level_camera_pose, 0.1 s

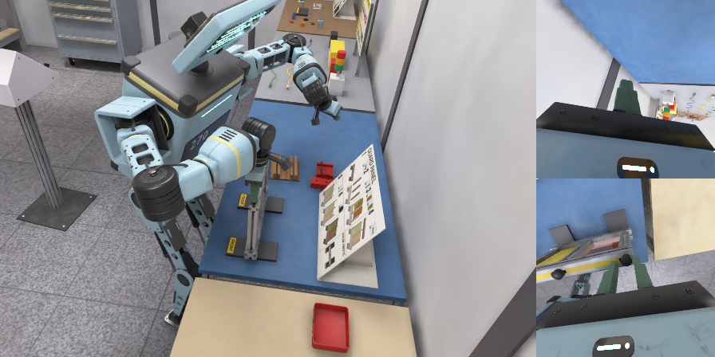R 10 771 883, 0 100 -1, -11 -1 -99, 28. L 329 813 1428, 56 71 42, -67 10 74, 0. Base. Camera 1043, 4 63 78, 100 -6 0
R503693471500600499489499401028 L582703607556571542433510574000 B500500500

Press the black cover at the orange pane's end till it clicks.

R503692471500600500489500401028
